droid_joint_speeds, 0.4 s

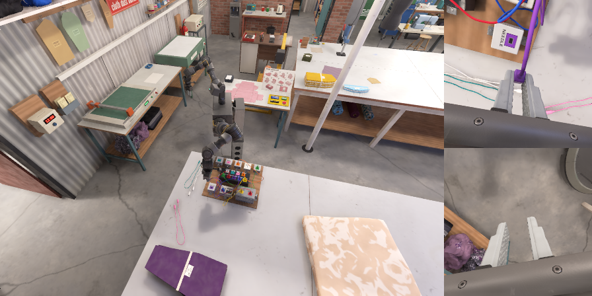R joints -25 132 11 109 -58 29 -94, 438 -501 1081, 1 1 -100, -71 71 0, 27. L joints 28 136 -58 109 -55 32 -107, 159 688 1098, 4 0 -100, 21 98 0, 13. Torso joints 745. Base. Camera 43 1503 2391, 1 -66 -75, -100 0 -1

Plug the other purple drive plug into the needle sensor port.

[-0.01, 0.00, 0.00, -0.01, 0.00, 0.00, -0.01, 0.76, -0.10, 0.02, 0.08, 0.13, -0.04, -0.07, 0.02, 1.00, 0.000, 0.000, 0.000, 0.000]
